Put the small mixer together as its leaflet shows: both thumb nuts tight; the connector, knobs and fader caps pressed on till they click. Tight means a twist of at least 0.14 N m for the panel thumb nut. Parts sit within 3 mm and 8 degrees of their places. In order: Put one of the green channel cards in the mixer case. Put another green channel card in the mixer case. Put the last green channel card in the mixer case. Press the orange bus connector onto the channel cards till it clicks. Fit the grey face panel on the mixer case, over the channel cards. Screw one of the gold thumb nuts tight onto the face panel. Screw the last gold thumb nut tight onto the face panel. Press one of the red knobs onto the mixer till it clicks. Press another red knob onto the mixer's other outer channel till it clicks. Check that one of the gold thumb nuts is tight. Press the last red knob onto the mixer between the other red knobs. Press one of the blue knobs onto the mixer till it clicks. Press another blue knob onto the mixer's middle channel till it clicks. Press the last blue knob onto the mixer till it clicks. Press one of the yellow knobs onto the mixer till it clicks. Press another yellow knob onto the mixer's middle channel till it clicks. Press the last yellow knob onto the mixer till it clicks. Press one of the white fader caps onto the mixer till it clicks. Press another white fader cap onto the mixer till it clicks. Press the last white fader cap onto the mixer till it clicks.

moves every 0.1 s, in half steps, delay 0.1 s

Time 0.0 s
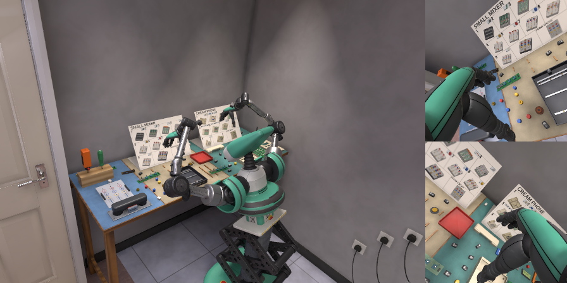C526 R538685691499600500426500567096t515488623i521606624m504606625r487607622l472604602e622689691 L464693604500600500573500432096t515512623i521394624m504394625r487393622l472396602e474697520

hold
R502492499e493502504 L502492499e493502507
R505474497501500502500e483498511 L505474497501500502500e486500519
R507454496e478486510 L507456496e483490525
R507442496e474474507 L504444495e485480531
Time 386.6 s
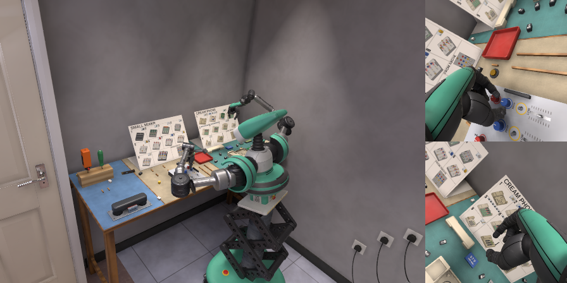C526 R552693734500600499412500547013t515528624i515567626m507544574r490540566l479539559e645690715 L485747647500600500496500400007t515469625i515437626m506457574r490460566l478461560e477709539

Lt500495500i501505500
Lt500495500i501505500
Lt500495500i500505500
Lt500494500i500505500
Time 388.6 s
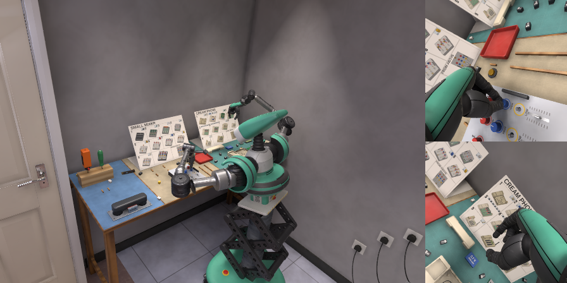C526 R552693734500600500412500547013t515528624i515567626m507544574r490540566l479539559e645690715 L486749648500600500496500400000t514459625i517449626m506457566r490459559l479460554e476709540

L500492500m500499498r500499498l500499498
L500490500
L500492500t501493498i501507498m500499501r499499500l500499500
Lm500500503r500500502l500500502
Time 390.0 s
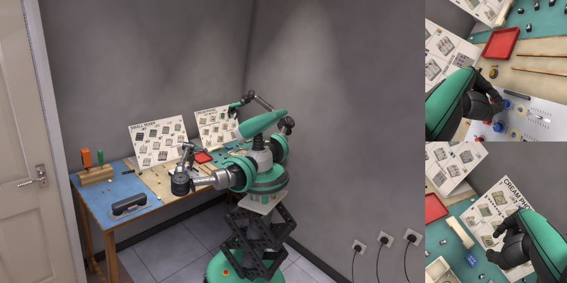C526 R552693734500600499412500547013t515528624i515567626m507544574r490540566l479539559e645689715 L485747648500600499496499400000t515463624i516445626m506456571r490458562l479460556e476708540

Li499491500m500500502r500500502
Lr500500502
Ll500501501
Lr500501501
L500508500r500501501
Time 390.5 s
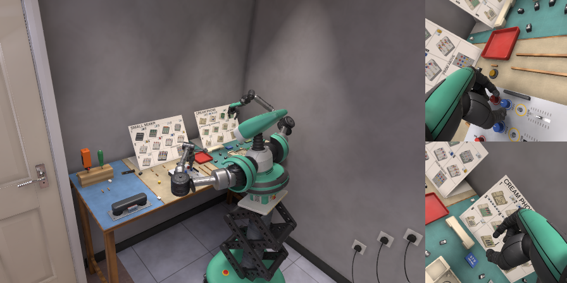C526 R552693734500600499412500547013t515528624i515567626m507544574r490540566l479539559e645689715 L485747648500600499496499400013t515473624i515433626m506456574r490459565l478461559e476708540

L501516497503498501500
L501520497r500501501l501500500
L501520497
L500514500
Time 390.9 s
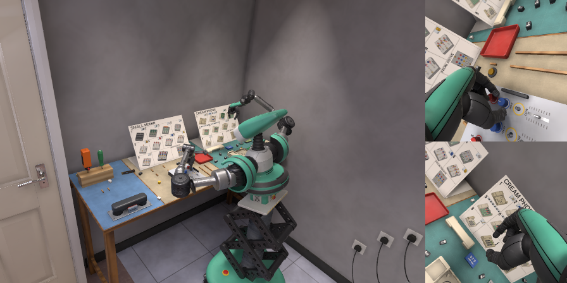C526 R552693734500600499412500547013t515528624i515567626m507544574r490540566l479539559e645689715 L485750648500600500497500400013t515473624i515433626m506456574r490460566l479461560e477709539

hold
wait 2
Lt500496501i500506500
hold
Lt500495500i501507500
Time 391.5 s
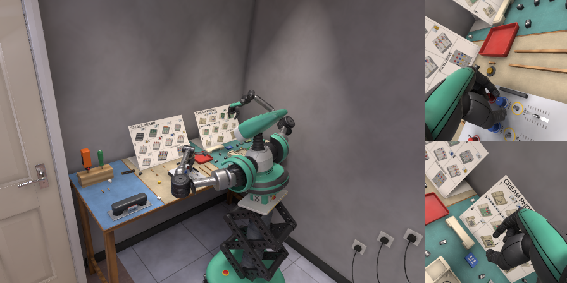C526 R552693734500600499412500547013t515528624i515567626m507544574r490540566l479539559e645689715 L485751648500600500497500400012t515473624i515434626m506456574r490460566l479461560e477709539

Lt500494500i501507500
Lt500494499i500502499
Lt500497499i500504498
Lt500495498i501507497m500500498r500499498l500500498
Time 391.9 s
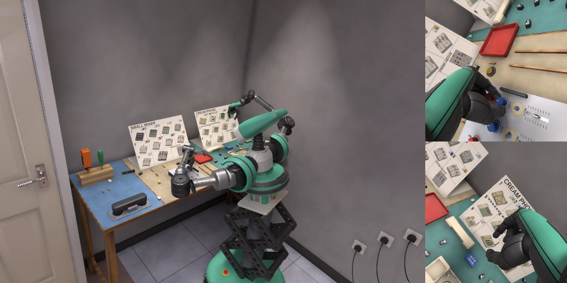C526 R552693734500600499412500547013t515528624i515567626m507544574r490540566l479539559e645689715 L485751648500600500497500400005t515468625i516440627m506456574r490460566l479461560e477709539

Li501508498m500500497r500500497
Lt500494498m500500497r500500497l500500497
L502496499m500500497r500500497
L502492499
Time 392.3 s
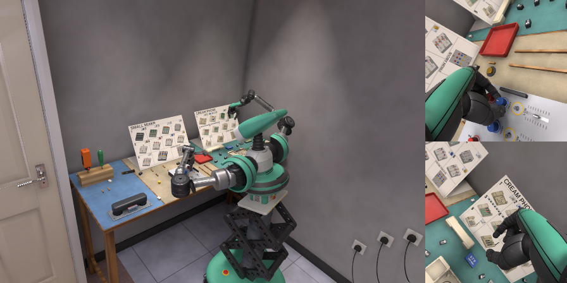C526 R552693734500600499412500547013t515528624i515567626m507544574r490540566l479539559e645689715 L485751648500600500497500400004t515468624i516441626m506456571r490460563l479461557e477709539

L500490500t501494499m500500497r500499498l500499498
L500490500i501508498m500500497
Lr500499498
L502492499l500499499
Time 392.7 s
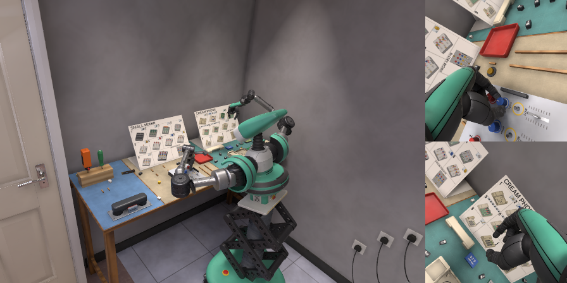C526 R552693734500600499412500547013t515528624i515567626m507544574r490540566l479539559e645689715 L485751648500600500497500400004t515468625i516441626m507456568r490459561l479460555e477709539

L502494499m500500499
hold
Lt501495498i501506498
Lt500498499i500502499
Lt500501500i500499500
Lt500501500i500499500
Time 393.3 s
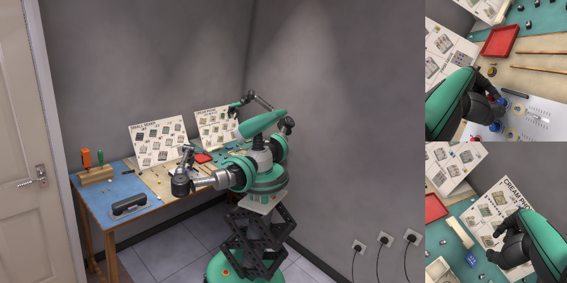C526 R552693734500600499412500547013t515528624i515567626m507544574r490540566l479539559e645689715 L485750648500600500497500400005t515468624i515440626m507456567r490459559l478459554e477709539

Lt500502500i500498500
Lt500503500i499497500m500500501
Lt500505500i499494500r500500501l500500501
Lt500506500i499493499m500500502r500501503l500500502
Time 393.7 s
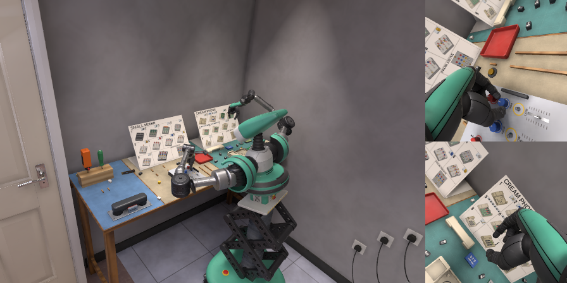C526 R552693734500600499412500547013t515528624i515567626m507544574r490540566l479539559e645689715 L485750648500600501497501400008t515471624i515438626m507456567r490459559l478459554e477709539

Lt501503500i500495499m500500502r500502503
Lm500500502r500502503l500500502
Lt500499500m500500502r500500502
Lm500500502r500499503l501502503
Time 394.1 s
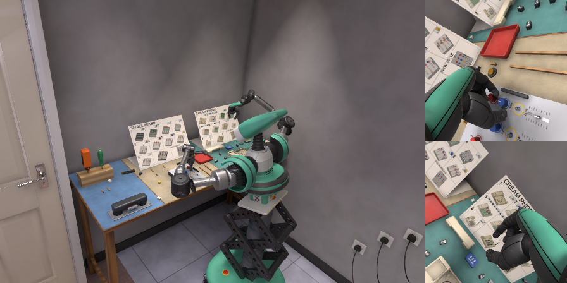C526 R552693734500600499412500547013t515528624i515567626m507544574r490540566l479539559e645689715 L485750648500600500497500400016t515475624i515432625m507456569r491461563l478459556e477709539

L500498500m499500502
L500488500i500501500m499500502l500500501
L498474497m500500502l500500501
L479460485500502500500m500500502
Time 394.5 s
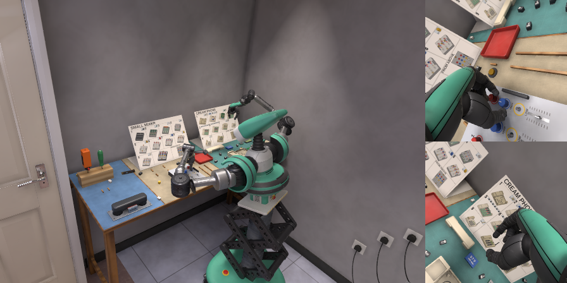C526 R552693734500600499412500547013t515528624i515567626m507544574r490540566l479539559e645689715 L485748648500600500497500400015t515474625i515432625m506456572r491460566l479460559e477709539

L454454470m500500502
L420464450500502500500
L395482434500504500500
L383496426
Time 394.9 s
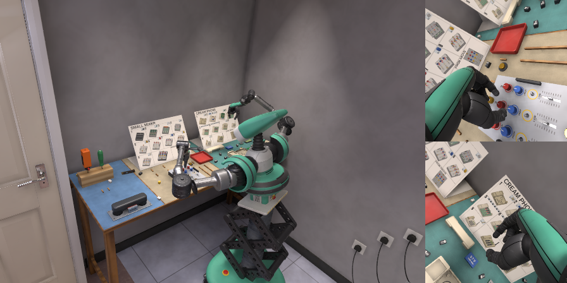C526 R552693734500600499412500547013t515528624i515567626m507544574r490540566l479539559e645689715 L474741641500600501495501400015t515474625i515432625m506456574r491460566l479461559e478707535

L380500425499504498500
L382504424497504499500
L386508426498504501500e505496490
L406528439498504501500e505500492
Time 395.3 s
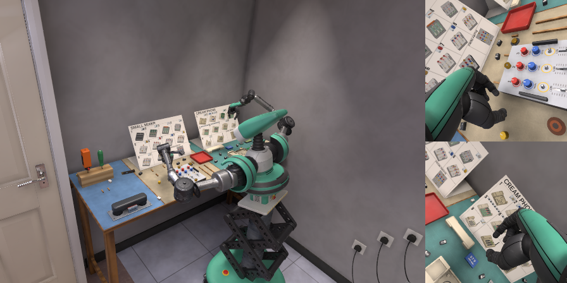C526 R552693734500600499412500547013t515528624i515567626m507544574r490540566l479539559e645689715 L450741626501600500492500400015t515474625i515432625m506456574r491460566l479461559e482707528

L430546455e500506500
L463550476
L487538492
L500520500
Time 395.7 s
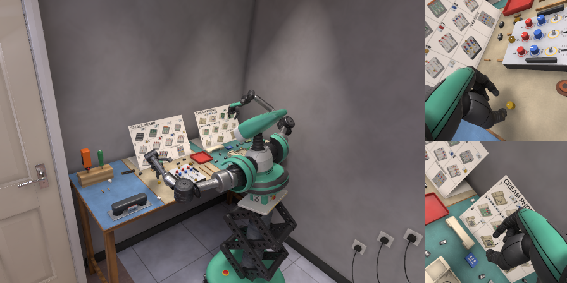C526 R552693734500600500412500547013t515528624i515567626m507544574r490540566l479539559e645690715 L438749618501600500491500400015t515474625i515432625m506456574r491460566l479461560e482708527

hold
hold
hold
L500504500
L500508500
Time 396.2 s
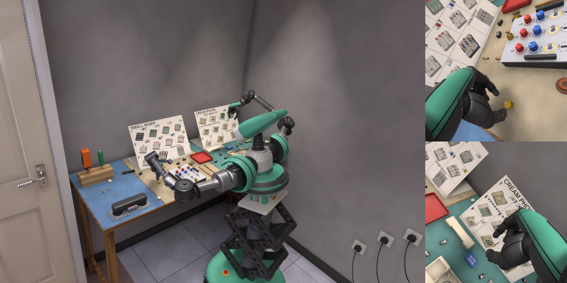C526 R552693734500600500412500547013t515528624i515567626m507544574r490540566l479539559e645689715 L438751618500600500491500400015t515474624i515432625m506456574r491460566l479461560e482708527

L502518499
L502524499501502502500
L502530499
L502528499
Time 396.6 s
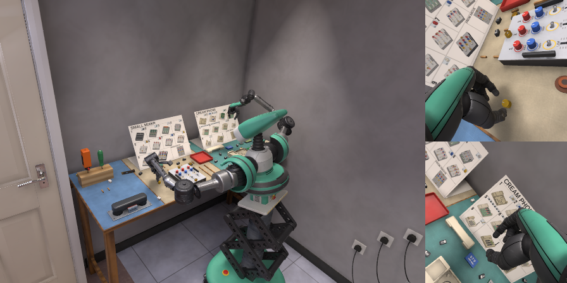C526 R552693734500600499412500547013t515528624i515567626m507544574r490540566l479539559e645689715 L438754618500600500491500400015t515474624i515432625m506456574r491460566l479461560e482709527

L502522499
L502514499
hold
hold
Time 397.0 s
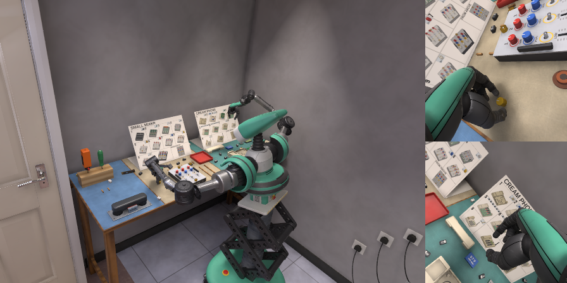C526 R552693734500600499412500547013t515528624i515567626m507544574r490540566l479539559e645689715 L438759618500600500490500400015t515474625i515432625m506456574r491460566l479461560e483710527

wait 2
Lt500497500i500502500
Lt500495500i500504500
Lt500495500i500504500
Lt500495500i500505500
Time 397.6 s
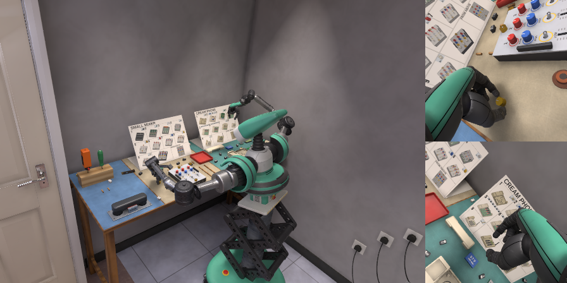C526 R552693734500600499412500547013t515528624i515567626m507544574r490540566l479539559e645689715 L438759618500600500490500400010t515471625i515434625m506456574r491460566l479461560e483710527

L500500500t500495500i500505500
Lt500495500i500505500
Lt500499499i500502499
Lt501495498i501505498m500500499r499500499l500500499
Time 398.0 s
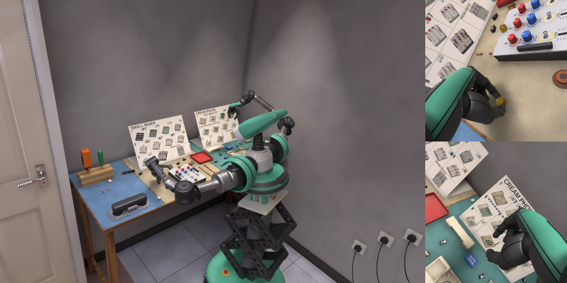C526 R552693734500600499412500547013t515528624i515567626m507544574r490540566l479539559e645689715 L438759618499600500490500400005t515467625i515438626m506456574r491460566l479461560e483710527

L500498500t501491497i502508497m500500497r499500497l500500497
L500490500r500500497l501500497
L503476501i501507498m500500497r500500497
L512458504m500500497r500500497l501499498
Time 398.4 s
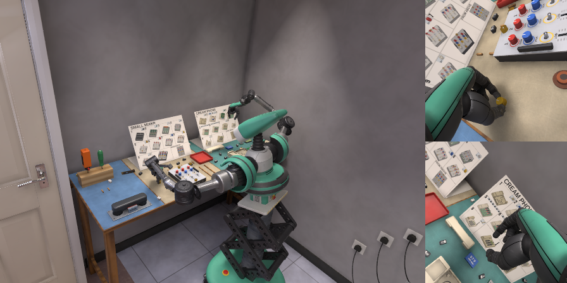C526 R552693734500600499412500547013t515528624i515567626m507544574r490540566l479539559e645689715 L438758618500600500490500400004t515466624i516439625m506456571r490460563l479461557e483710527

L528444506m500500497l500500498
L559446514500498500500m500500497r500500497l500500498
L591456522m500500497l500500498
L610472526499496498500m500500497r500499497l500499498
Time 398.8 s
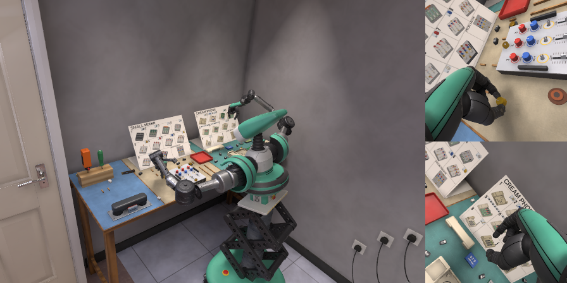C526 R552693734500600499412500547013t515528624i515567626m507544574r490540566l479539559e645689715 L446748620499600500491500400004t515466624i516439625m506456568r490460560l479460554e484708525

L613480527
L599488524502496499500m500500497r500499498l500499498
L580490520
L555494512
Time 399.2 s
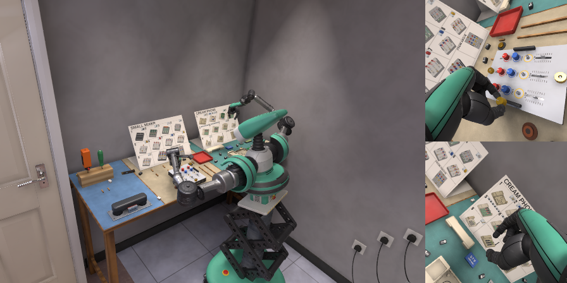C526 R552693734500600499412500547013t515528624i515567626m507544574r490540566l479539559e645689715 L467745625499600500494500400004t515466624i516439625m506456564r490459557l478459552e486707521

L534496509m500499499r500499499l500499499
L517498504
hold
Lr499499500
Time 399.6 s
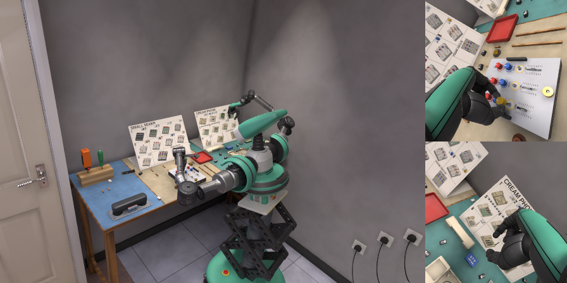C526 R552693734500600499412500547013t515528624i515567626m507544574r490540566l479539559e645689715 L474744626499600500494500400004t515466624i516439625m507455563r490458556l478458551e487706520

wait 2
L499506498500496500500
L501512497500494500500
L502516496
L502516496
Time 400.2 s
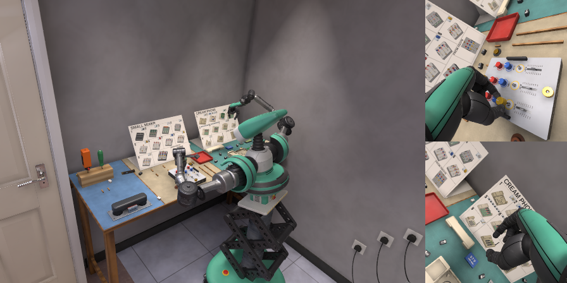C526 R552693734500600499412500547013t515528624i515567626m507544574r490540566l479539559e645689715 L474745626500600500496500400004t515466624i516439625m507455563r490457556l478458551e487706520

L500512500
L498508501
L498504504
L498504501
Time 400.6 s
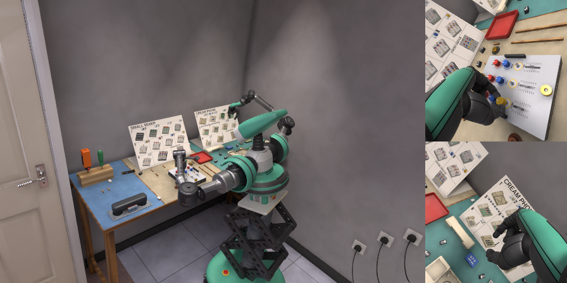C526 R552693734500600499412500547013t515528624i515567626m507544574r490540566l479539559e645689715 L474748626500600500496500400004t515466624i516439625m507455563r490457556l478458551e487707519

L498504501
L500506500
L500506500
L502508499
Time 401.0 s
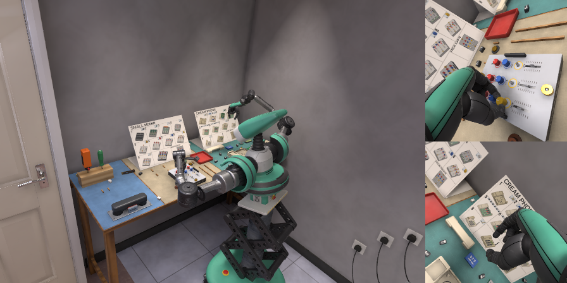C526 R552693734500600499412500547013t515528624i515567626m507544574r490540566l479539559e645689715 L474749626500600500496500400004t515466624i516439625m507455563r490457556l478458551e487707520

L500508500
L502506499
hold
hold
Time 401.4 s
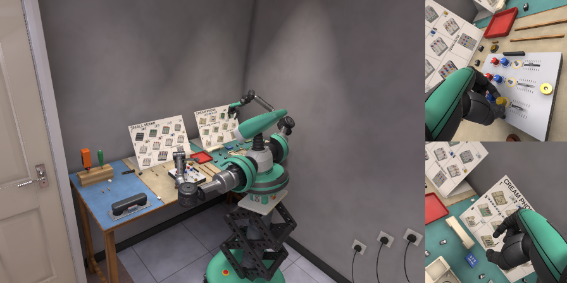C526 R552693734500600499412500547013t515528624i515567626m507544574r490540566l479539559e645689715 L474750626500600500496500400004t515466624i516439625m507455563r490457556l478458551e487707520

L500500500
hold
hold
Lt501496499i500504499
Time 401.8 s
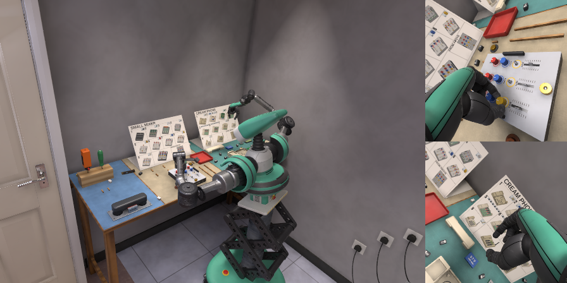C526 R552693734500600499412500547013t515528624i515567626m507544574r490540566l479539559e645689715 L474751626500600500496500400004t515466624i516439625m507455563r490457556l478458551e487707519

Lt500499500i500501500
Lt500501500i500499500
Lt500502500i500498500
Lt500502500i500498500
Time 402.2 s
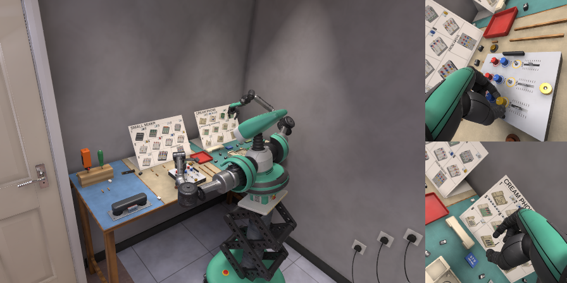C526 R552693734500600499412500547013t515528624i515567626m507544574r490540566l479539559e645689715 L474751626500600500496500400006t515467624i516438625m507455563r490457556l478458551e487707519

Lt500503500i500497500
Lt500503500i500498500m500500502r500501502l500501501
Lt500503500m500502507r500501504l501503503
Lt500503500
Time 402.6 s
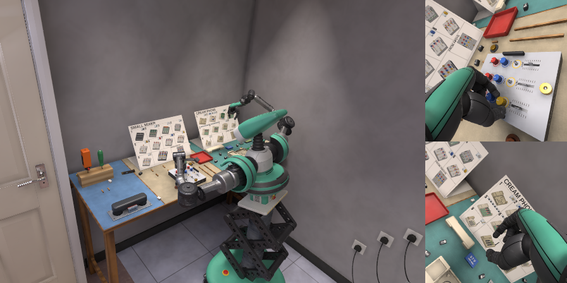C526 R552693734500600499412500547013t515528624i515567626m507544574r490540566l479539559e645689715 L474751626500600500496500400010t515470624i516435625m507455563r490458557l478458551e487707519

Lm500500502r500500503l501501502
Lm500499501l500500501
Lt499503500m500500501l500500501
L500494500r500501501l500500501
L500488500499500498500
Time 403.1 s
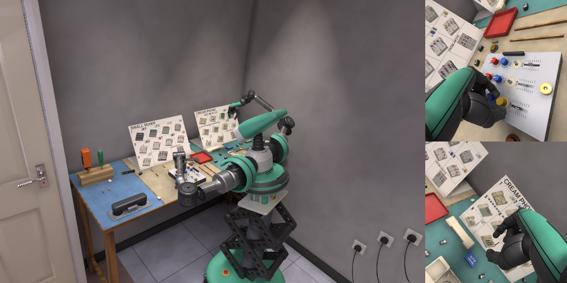C526 R552693734500600499412500547013t515528624i515567626m507544574r490540566l479539559e645689715 L474751626500600500496500400011t516471624i516434625m507456569r490458561l478461554e487707519

L499482498l500499501
L500482500t500500501m500500501r500500502l501500502e498490501
L500486500i499500500m500500502
Lt500499500i499499500r500500502
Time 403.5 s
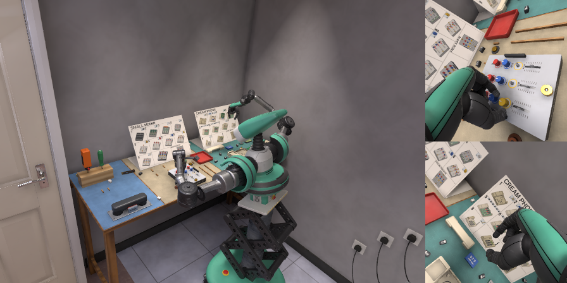C526 R552693734500600499412500547013t515528624i515567626m507544574r490540566l479539559e645689715 L474748626500600500496500400013t515474624i516434625m507457570r490459562l478460556e487707520

Lm500500502r500500502l500500502
Lm500500502r500500502
L500498500m500500502l500500502
Lt500497500i500503500m499499502
Lt500495500i500505500
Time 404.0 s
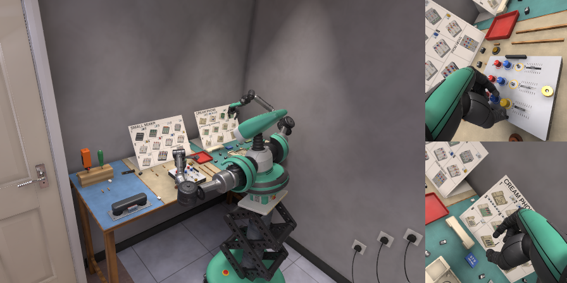C526 R552693734500600499412500547013t515528624i515567626m507544574r490540566l479539559e645689715 L474747626500600500496500400012t515473624i515433625m507457573r490459565l478461559e487706520

Li501505500m500500501
Lt500496500i501506500
Lt500496500i501505500
Lt500496500i500505500
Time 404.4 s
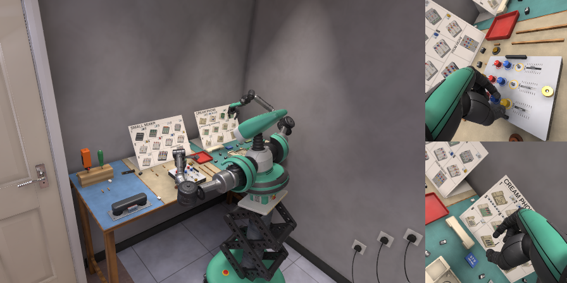C526 R552693734500600499412500547013t515528624i515567626m507544574r490540566l479539559e645689715 L474747626500600500496500400004t515467624i516440626m506457574r490459566l478461559e487706520

Lt500496500i500505500
Lt500496500i501505500
Lt500496500i501506500
Lt500496500
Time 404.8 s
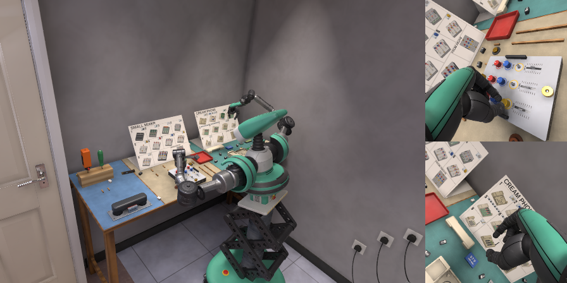C526 R552693734500600499412500547013t515528624i515567626m507544574r490540566l479539559e645689715 L474747626500600500496500400000t515462624i517446626m506457574r490459566l478461559e487706520

Lt500496500
L501502502t500498499i500503499
L499506503t500493497i501508497m500500499r500500499l501500499
L499510503t500495498i501506498m500500497r500500497l501500498
